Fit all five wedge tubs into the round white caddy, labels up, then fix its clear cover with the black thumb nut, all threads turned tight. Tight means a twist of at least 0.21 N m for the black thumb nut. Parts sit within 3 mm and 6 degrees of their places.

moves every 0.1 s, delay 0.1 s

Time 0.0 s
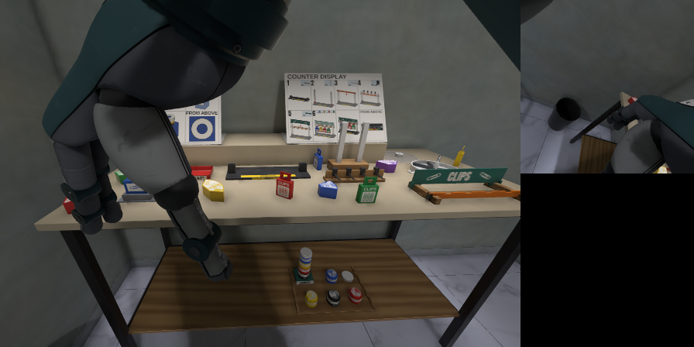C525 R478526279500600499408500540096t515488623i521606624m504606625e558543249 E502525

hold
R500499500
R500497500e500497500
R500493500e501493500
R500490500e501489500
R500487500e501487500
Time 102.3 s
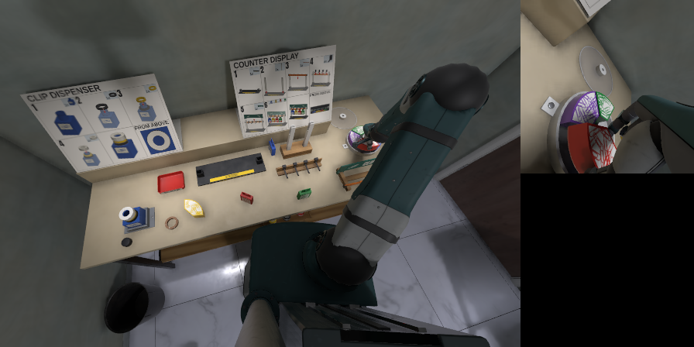C562 R620685389537593496509500600029t515516624i515577626m506544563e577561320 E502562

R500506500
R500505500
R500505500
R500505500
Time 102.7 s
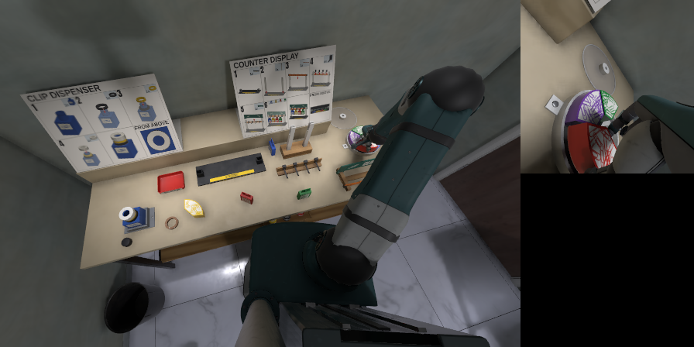C562 R620688389537593496509501600029t515516624i515577626m506544563e578563321 E502562

R500506500
R500506500
R500505500
R500505500
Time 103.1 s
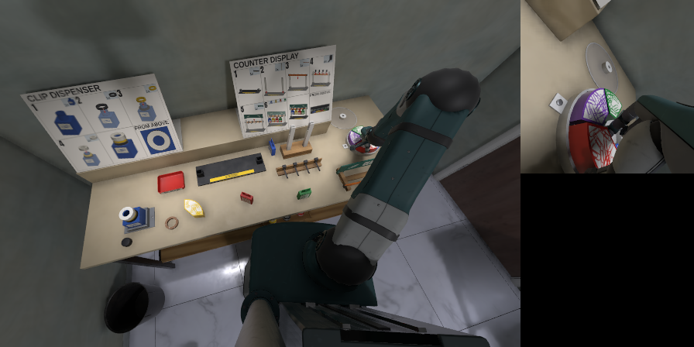C562 R620690389537593496509501600029t515516624i515577626m506544563e578565322 E502562

R500505500
R500505500
hold
hold
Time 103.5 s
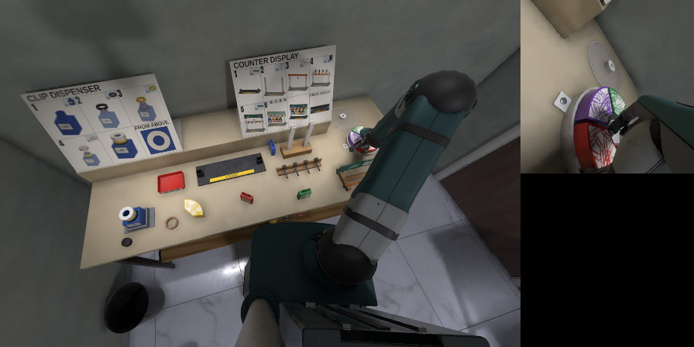C562 R620692389537593496509500600029t515516624i515577626m506544563e579566323 E502562

Rt501507499i500493499m500501500
Rt500502500i500498500
R500500500t500499500i500501500m500499500
R500499500t500497500i500503500m500499500
R500496500t500496500i500504500
R500492500
R500486500m500500503
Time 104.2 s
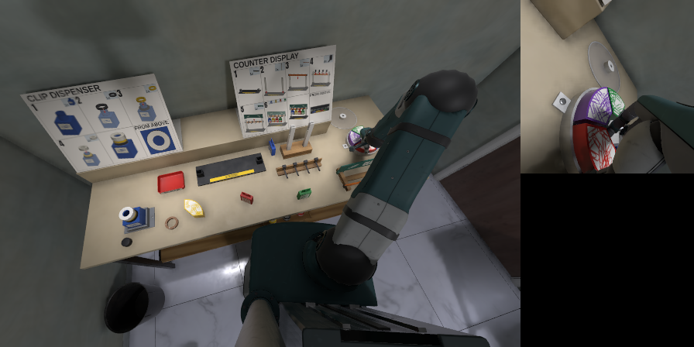C562 R620691389537593496509500600034t515513624i515580626m506544563e579566323 E502562

R500480500m500500506
R500480499m500499507
R500483499m500500506
R500490500m500500505
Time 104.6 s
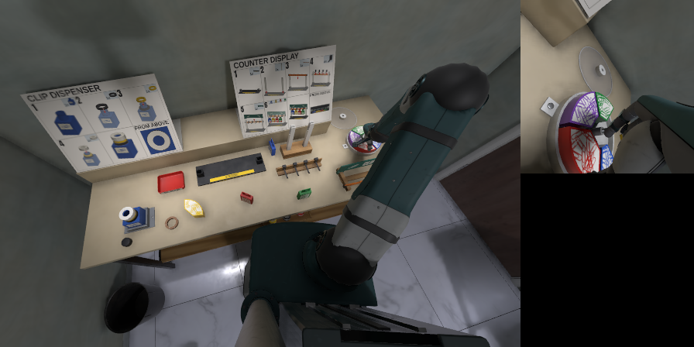C562 R620684389537593496509500600036t515511625i515581626m506543569e577561320 E502562

Rt500501500m500501504
hold
hold
R493497497499504506500t500512500i500488500
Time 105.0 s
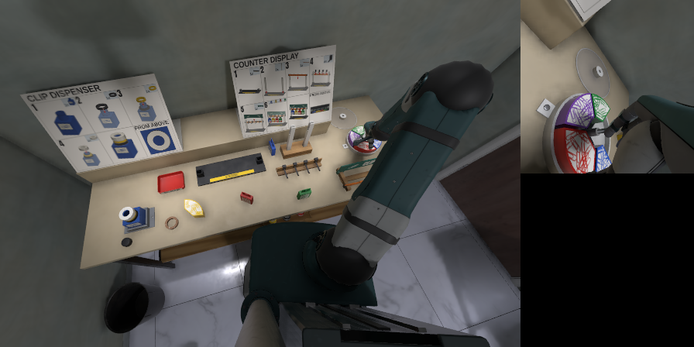C562 R620682389537593496509500600035t515512625i515581626m506544574e576559319 E502562

R482494493498508511500
R466493488497508512500t500503500i500496500
R453494483496506512500t501505499i501495499m500500499
R447495482496503510500t500503500i500498500m500500501
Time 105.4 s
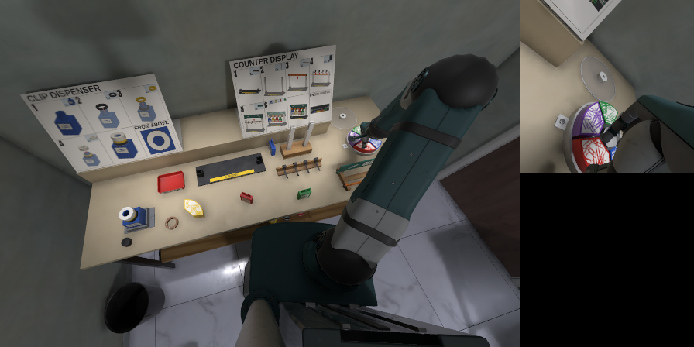C562 R609680385522597491518506598023t515520625i515572626m506544574e573555317 E502562

R445496481497501509500t500503499i500494499m500499500
R444497481497500508500t500505499i500492498m500500498
R443497481496499507500t500501500i499500500m499500500
R443498481496497506500i500503501m500500501
